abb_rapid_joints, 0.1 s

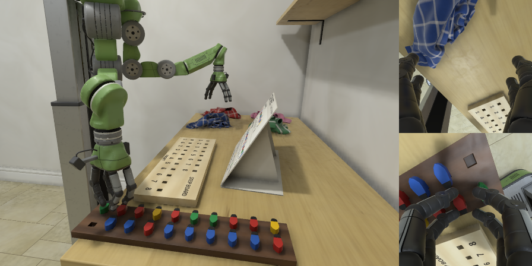R joints 72 -20 70 54 134 129 -84, 204 -576 56, 0 0 -100, -82 57 0, 19, tips 18 -17 147, 18 17 147, -18 18 147, -18 -17 147. L joints 15 -4 83 36 117 151 -121, 520 311 189, 0 0 -100, 73 -68 0, 126, tips 18 74 147, 18 -74 147, -18 -74 147, -18 74 147. Torso joints 708. Base. Camera 406 -1120 379, 1 96 -27, 100 0 1
T_ROB_R: MoveAbsJ [72.1,-20.4,69.8,53.6,133.6,129.4,-84.0], vmax, fine, tool0;
T_ROB_R: g_MoveTo 18.6;
T_ROB_R: Set_thumb [18.5,-17.2,147.0];
T_ROB_R: Set_index [18.4,17.5,147.0];
T_ROB_R: Set_middle [-18.4,17.5,146.9];
T_ROB_R: Set_ring [-18.4,-17.3,146.7];
T_ROB_L: MoveAbsJ [14.7,-4.4,82.8,35.8,117.4,151.2,-120.6], vmax, fine, tool0;
T_ROB_L: g_MoveTo 126.1;
T_ROB_L: Set_thumb [18.4,74.0,146.6];
T_ROB_L: Set_index [18.4,-74.1,146.5];
T_ROB_L: Set_middle [-18.4,-74.1,146.5];
T_ROB_L: Set_ring [-18.4,74.1,146.5];
Set_torso [708.5];
Set_base [0.0,0.0,0.0];

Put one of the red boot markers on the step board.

T_ROB_R: MoveAbsJ [70.5,-21.0,70.9,51.7,134.7,127.4,-97.1], vmax, fine, tool0;
T_ROB_R: g_MoveTo 18.7;
T_ROB_R: Set_index [18.4,17.6,147.0];
T_ROB_R: Set_middle [-18.4,17.0,146.9];
T_ROB_R: Set_ring [-18.4,-17.4,146.7];
